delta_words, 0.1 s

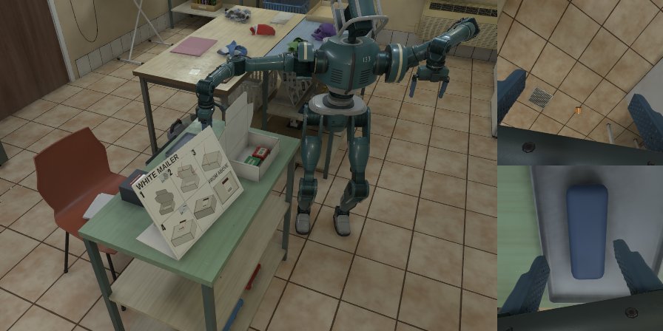R -183 997 1566, -2 100 1, -19 1 -98, 69. L 743 819 1561, 0 100 0, 100 0 -5, 110. Base. Camera 1964, 0 61 79, 100 0 0

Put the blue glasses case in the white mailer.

R left 10 down 24 near 5 cw 8 L right 0 B500500500
